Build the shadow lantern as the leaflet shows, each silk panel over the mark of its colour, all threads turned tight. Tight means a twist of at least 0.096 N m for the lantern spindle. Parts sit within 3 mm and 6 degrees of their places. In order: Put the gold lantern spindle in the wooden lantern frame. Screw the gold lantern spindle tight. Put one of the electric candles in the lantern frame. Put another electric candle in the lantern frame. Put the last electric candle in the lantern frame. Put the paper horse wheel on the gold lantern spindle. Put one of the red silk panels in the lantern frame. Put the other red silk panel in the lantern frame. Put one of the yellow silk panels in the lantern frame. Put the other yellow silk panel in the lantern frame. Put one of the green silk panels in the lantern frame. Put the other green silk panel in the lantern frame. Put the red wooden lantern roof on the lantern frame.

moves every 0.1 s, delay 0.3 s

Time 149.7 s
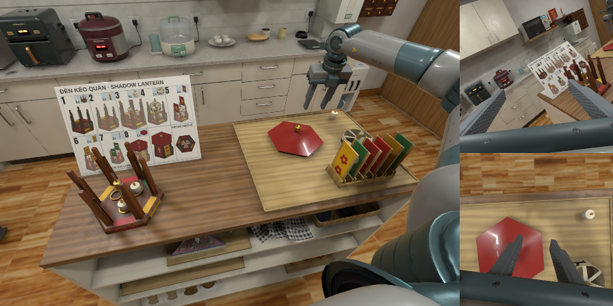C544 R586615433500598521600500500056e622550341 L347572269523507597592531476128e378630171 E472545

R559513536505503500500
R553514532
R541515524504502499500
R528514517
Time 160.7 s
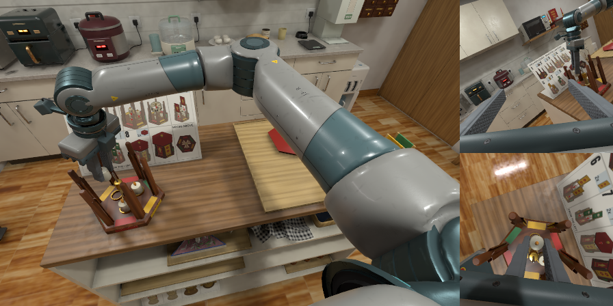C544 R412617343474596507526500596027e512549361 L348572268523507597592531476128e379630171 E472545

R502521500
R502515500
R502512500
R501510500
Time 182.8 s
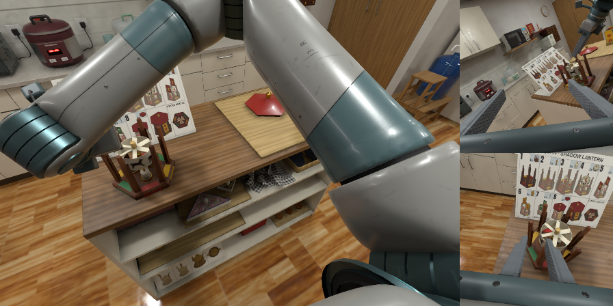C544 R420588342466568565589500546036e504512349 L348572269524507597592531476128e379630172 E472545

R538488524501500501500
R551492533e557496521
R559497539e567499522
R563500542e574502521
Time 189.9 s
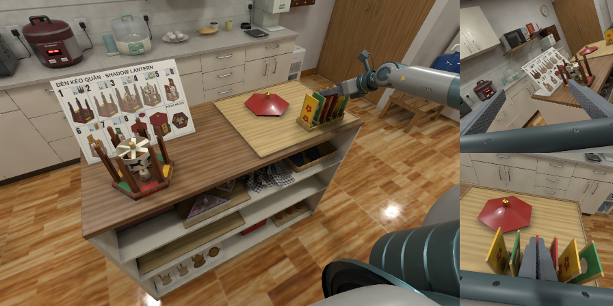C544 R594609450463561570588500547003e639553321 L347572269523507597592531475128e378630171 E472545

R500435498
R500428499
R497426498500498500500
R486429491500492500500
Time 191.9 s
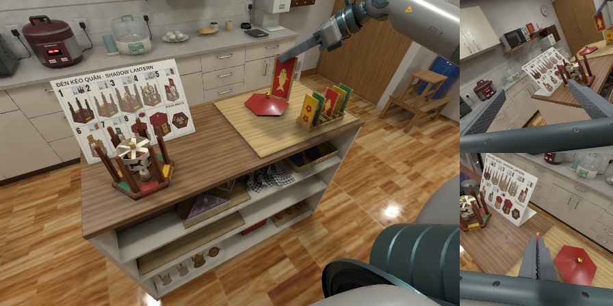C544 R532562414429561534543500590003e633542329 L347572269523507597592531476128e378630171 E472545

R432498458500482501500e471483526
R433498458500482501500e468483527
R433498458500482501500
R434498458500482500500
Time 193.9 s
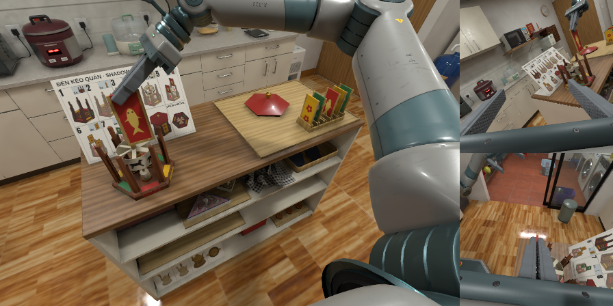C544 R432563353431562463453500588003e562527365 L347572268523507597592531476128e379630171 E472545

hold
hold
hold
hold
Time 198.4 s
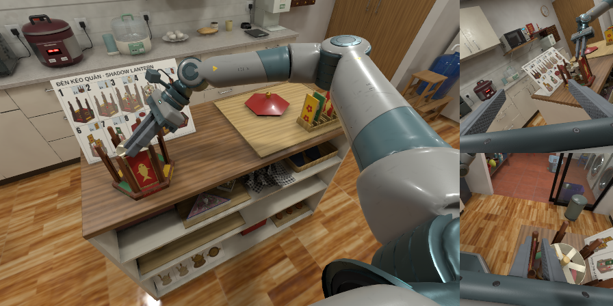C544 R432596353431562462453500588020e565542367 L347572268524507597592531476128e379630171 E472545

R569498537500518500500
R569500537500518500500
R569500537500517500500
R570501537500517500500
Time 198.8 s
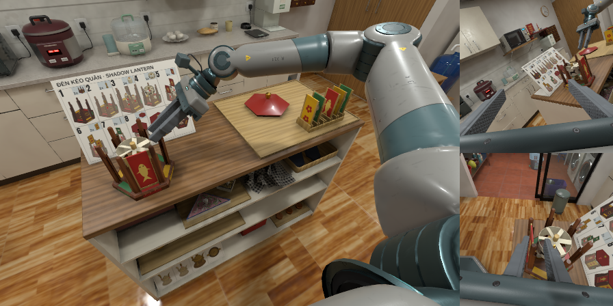C544 R451592364424561477470500595030e587539361 L347572268524507597592531475128e379631171 E472545

R570501538500517500500e556506467
R570501537500518499500
R570501537500518499500
R570501537500518499500
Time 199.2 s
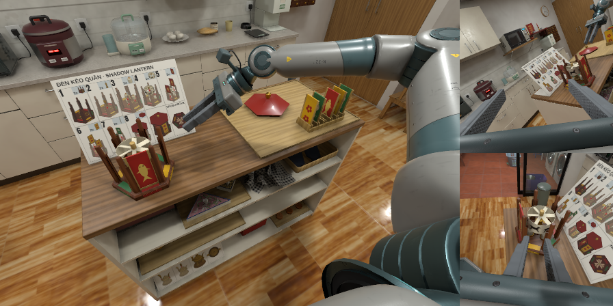C544 R472592376421561491489500599030e607541352 L347572268524507597592531475128e379630171 E472545

R570501537500517500500
R571501538500517500500
R571501538500518500500
R571501537500518500500
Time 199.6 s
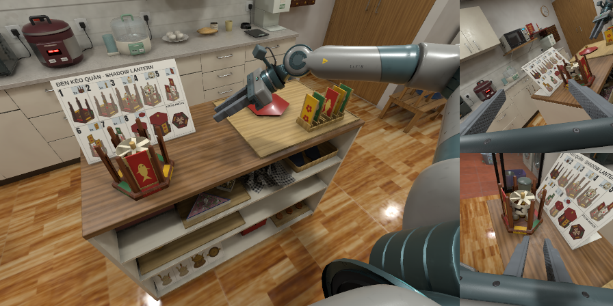C544 R494592388421561507508500600030e623544340 L347572268524507597592531475128e379630171 E472545

R571501537500518500500
R571501537500518500500
R571501537500518499500
R571501537500518499500
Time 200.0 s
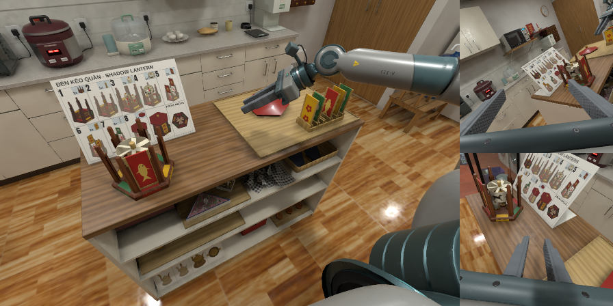C544 R515593400424561521527500596030e633548329 L347572269524507597592531475128e378630171 E472545

R572500537500518499500
R572500537500518500500
R572501536500518500500
R572501537500518500500
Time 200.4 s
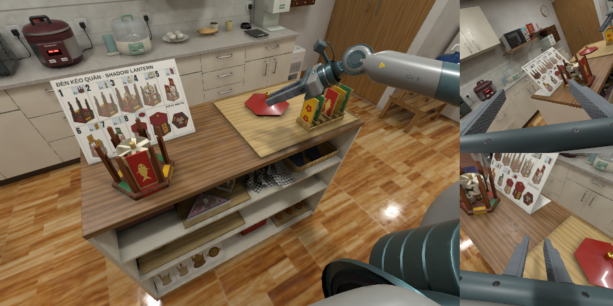C544 R537593412429561535545500589030e639552321 L347572269524507597592531475128e378630171 E472545

R572500537500518499500
R573500537500518499500
R573500536501518499500
R573501536501518500500
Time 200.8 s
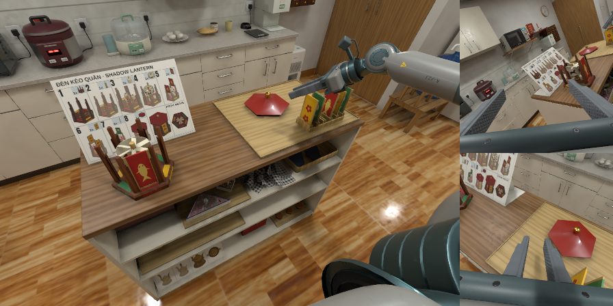C544 R560594424437561548561501579030e642553316 L347572269524507597592531475128e378630171 E472545

R573501535501518500500
R571503534500518500500
R566504532500518499500
R556507527500516499500
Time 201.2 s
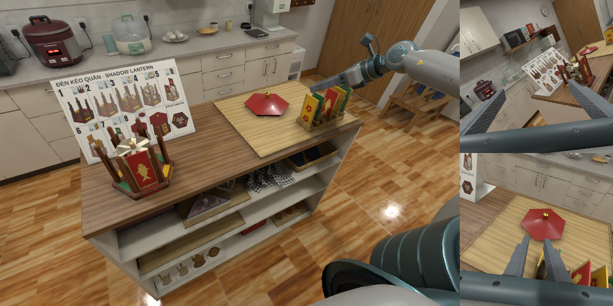C544 R582594436447561559575501566030e643553315 L347572269523507597592531475128e378630171 E472545

R541509520501513499500
R526509512501509500500
R513506506
hold
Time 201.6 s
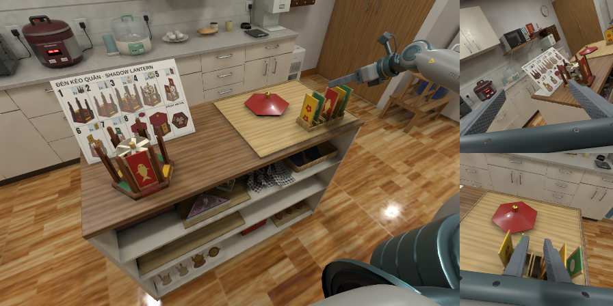C544 R602596446459562567585501552030e642553316 L347572269523507597592531475128e378630171 E472545

hold
hold
hold
hold
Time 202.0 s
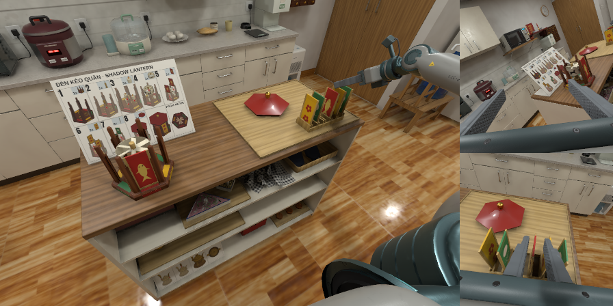C544 R607598448463561570588501547030e642553317 L347572269523507597592531475128e378630171 E472545

hold
R498498498
hold
hold
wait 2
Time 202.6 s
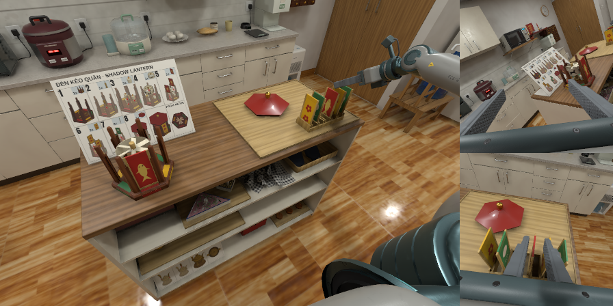C544 R607598448463561570588500547030e642553317 L347572269523507597592531475128e378630171 E472545

R498504501500500499490
R495511505
R492520510
R490526514
R491526515
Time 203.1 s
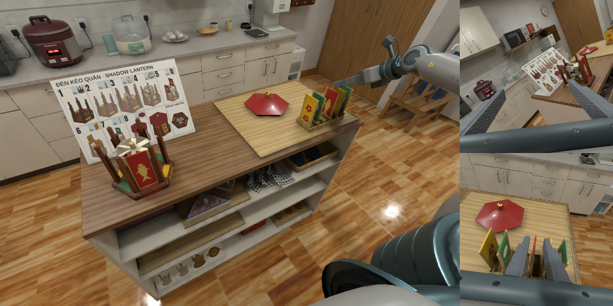C544 R606599448463561570588500547020e642553317 L347572269523507597592531475128e378630171 E472545

R493522513
R496513508
R498507503
hold
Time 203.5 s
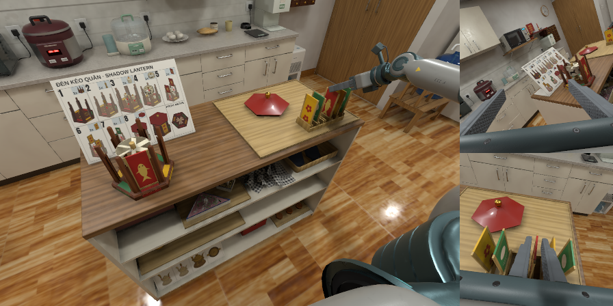C544 R604607453463562570588500547020e638554323 L347572269523507597592531475128e378630171 E472545

hold
hold
R500498499500500500480
hold
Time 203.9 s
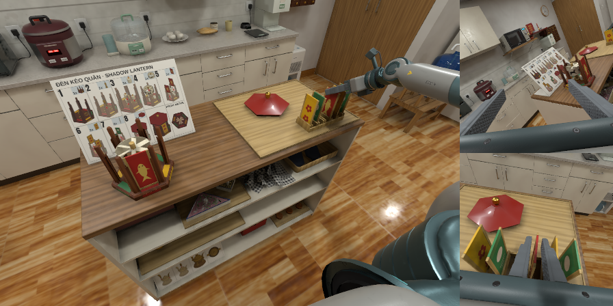C544 R603610454463561570588500547020e637554324 L347572269523507597592531475128e378630171 E472545

hold
hold
hold
hold
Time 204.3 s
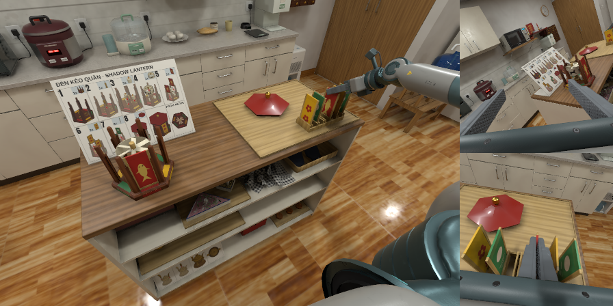C544 R603610454463562570588500547003e637554324 L347572269523507597592531475128e378630171 E472545

R499491499
R499482499
R500468499
R500457498
R500443498
R499433498
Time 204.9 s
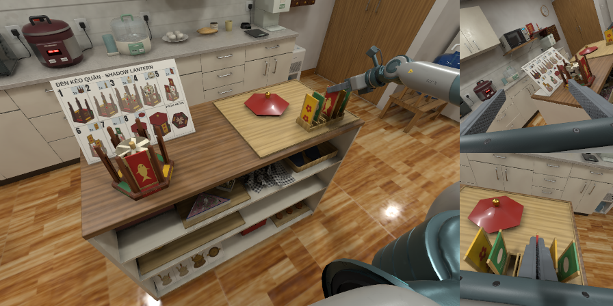C544 R603606454463562570588500547003e638553323 L347572269523507597592531475128e378630171 E472545

R499426498500499500500
R496424497500497500500
R483429493500492500500
R466438487500487500500
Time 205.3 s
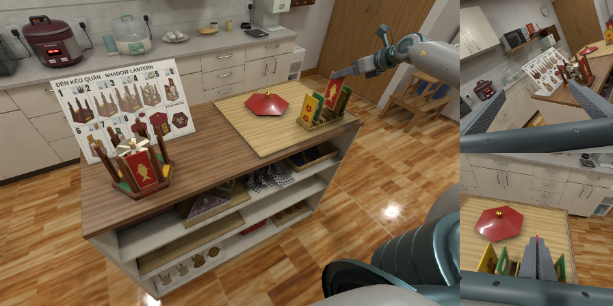C544 R603587454463562570588500547003e638551323 L347572269523507597592531476128e378630171 E472545

R447453481500483500500
R435467477500481500500e491489509
R428480474500481500500
R425487473500482500500
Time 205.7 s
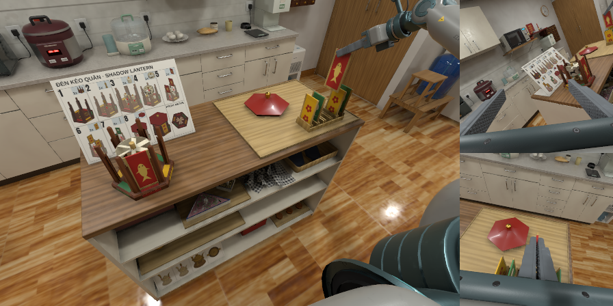C544 R595567452456562565583500556003e635548326 L347572269523507597592531476128e378630171 E472545

R424493472500483500500
R423494471500483501500
R423495471500483501500
R424496471500483501500
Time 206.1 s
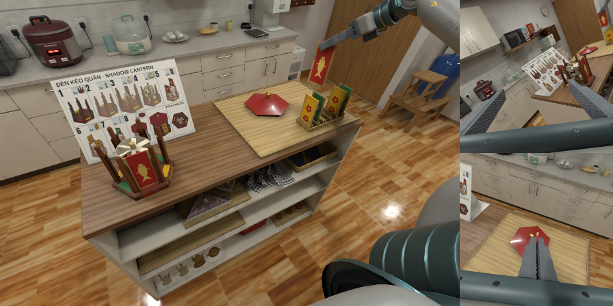C544 R572562444444562555570499571003e633546329 L347572269523507597592531476128e378630171 E472545

R424496471500483500500
R424495471500483500500e479491522
R424496471499483500500e478489521
R425496471500483500500
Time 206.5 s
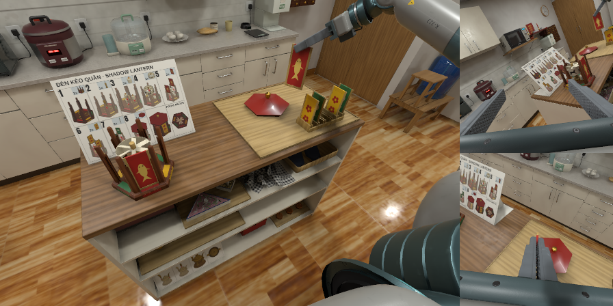C544 R548561435435562545556500583003e630545333 L347572269523507597592531476128e378630171 E472545

R425495471500483501500
R425495471500483501500
R425496471500484501500
R425496471500484500500
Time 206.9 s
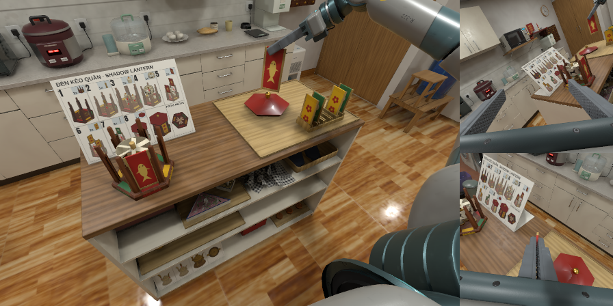C544 R525560427428562532541500591003e623541340 L347572269523507597592531476128e379630171 E472545

R426496471500484500500e460491528
R426496471500483500500e456489528
R426495471500483500500
R426496471500484500500
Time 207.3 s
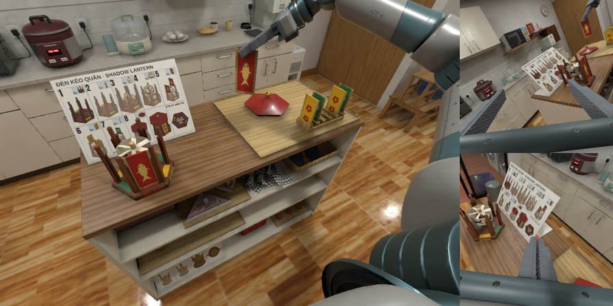C544 R501559418424562519524500597003e612539348 L347572268523507597592531476128e379630171 E472545

R427496471500484501500
R427496471500484501500
R427496471500484501500e441495523
R427496471500484500500
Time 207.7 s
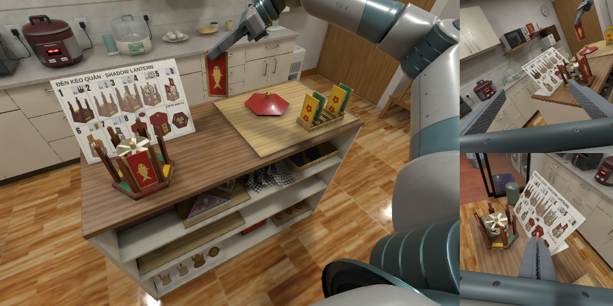C544 R478558409422562505506500600003e597536357 L347572268523507597592531476128e379630171 E472545

R427495471500484500500
R428496471500484500500
R428496471500484501500
R428497471500484501500
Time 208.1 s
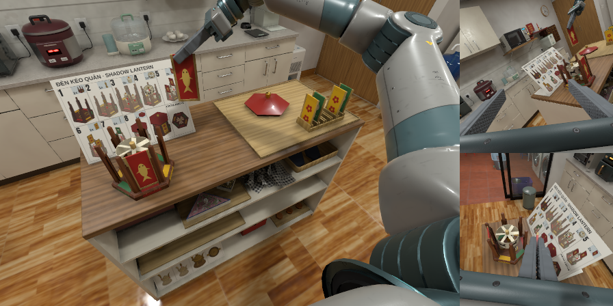C544 R455557401422562491488500599003e578534363 L347572268523507597592531476128e379630171 E472545

R428498471500484501500e422500505
R430501472501483501500
R435507473501483501500
R444514476501484501500
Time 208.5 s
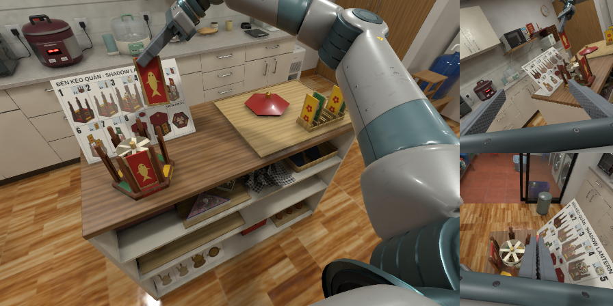C544 R432556392425562477471501596003e555534367 L347572268523507597592531476128e379630171 E472545

R460519482500487500500
R477521489500490500500
R490515494
hold
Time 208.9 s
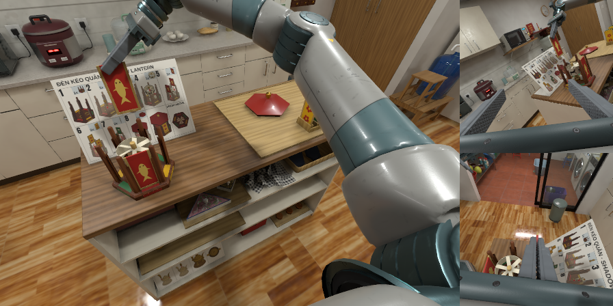C544 R414560384430562464454500589003e533537366 L348572268523507597592531476128e379630171 E472545

hold
hold
hold
hold
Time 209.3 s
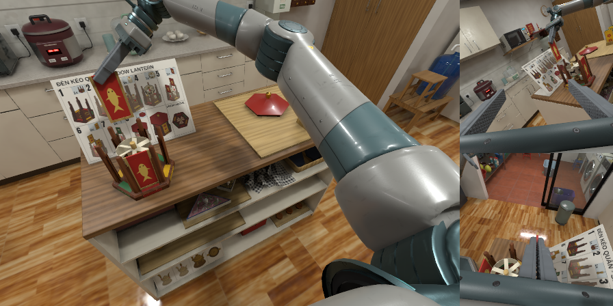C544 R411564383432562460450500586003e528539365 L348572268523507597592531476128e379630171 E472545

hold
hold
R503499500
R505499500
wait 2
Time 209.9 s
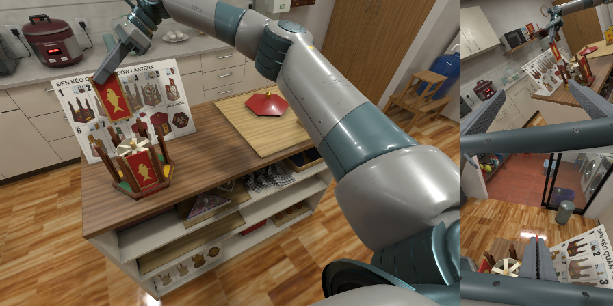C544 R410564383432562460450500586003e527539365 L348572268524507597592531476128e379630171 E472545

hold
hold
R501503499
R501508499500499501500
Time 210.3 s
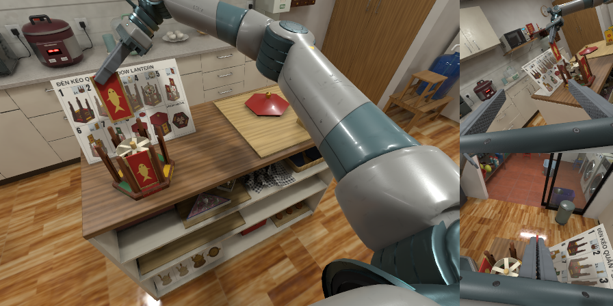C544 R411564383432562460450500586003e528539365 L348572268524507597592531476128e379630171 E472545

R501512499
R502515499
R502519499500500500500
R502524499
R502528499
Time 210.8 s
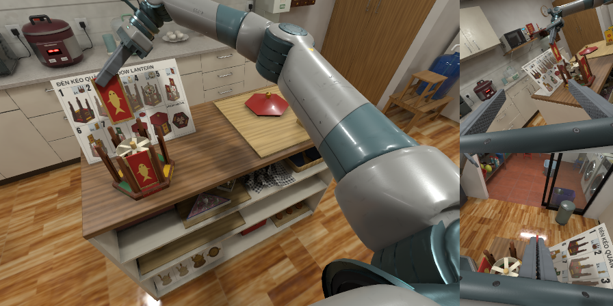C544 R411567383432561460449500586003e528541366 L348572268523507597592531476128e379630171 E472545

R502529500
R502532500
R502535500
R502542500
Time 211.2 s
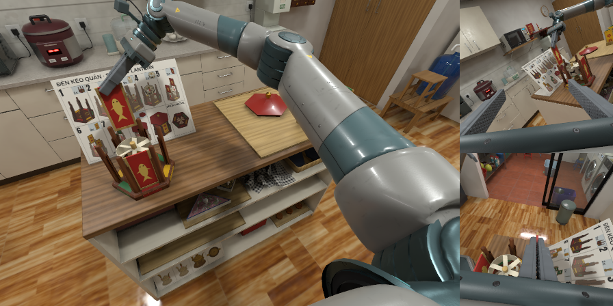C544 R411574383432561460449500586003e529546366 L348572268524507597592531476128e379630171 E472545

R502548500e501523500
R502550500e500526499
R502548500e498526499
R502540499e499524498
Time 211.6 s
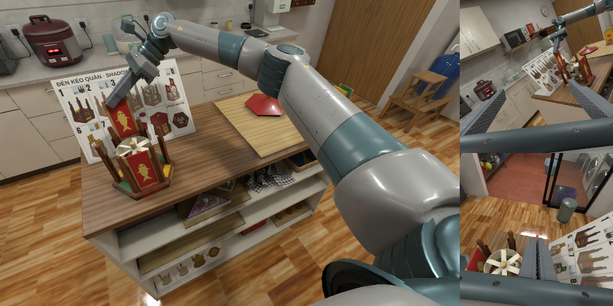C544 R411586383432561459449500586003e530553367 L348572268524507597592531476128e379630171 E472545

R502531500e497519498
R502522500e497513498
R502516500
R502511500
